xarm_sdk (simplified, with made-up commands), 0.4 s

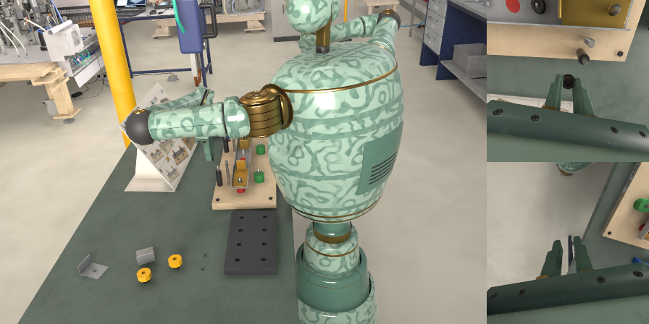R 338 -280 1079, 0 0 -100, 25 97 0, 20. L 388 182 989, 0 0 -100, -57 82 0, 17. Base. Camera -673 888 1693, 67 -54 -50, -66 -75 -8
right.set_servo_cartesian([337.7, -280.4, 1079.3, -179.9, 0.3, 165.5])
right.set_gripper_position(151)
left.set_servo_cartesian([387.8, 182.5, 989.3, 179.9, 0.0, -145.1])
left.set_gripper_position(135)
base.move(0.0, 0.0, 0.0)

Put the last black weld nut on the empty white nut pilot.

right.set_servo_cartesian([337.8, -280.7, 1079.1, -180.0, 0.2, 165.5])
left.set_servo_cartesian([402.5, 84.4, 993.3, 179.9, -0.4, -147.9])
left.set_gripper_position(2)
base.move(0.0, 0.3, 0.0)
